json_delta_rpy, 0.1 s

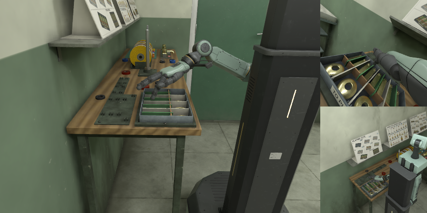R -24 440 49, -17 21 -96, -35 90 25, 12, tips 69 124 88, 34 126 148, 6 184 122, -23 174 117. Base. Camera -880 478 407, 90 -1 -43, 0 -100 2

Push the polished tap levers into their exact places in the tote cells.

{"arm": {"position": {"x": -17.1, "y": -1.3, "z": -0.4}, "rotation": {"roll": 0.1, "pitch": -0.1, "yaw": 0.6}}}
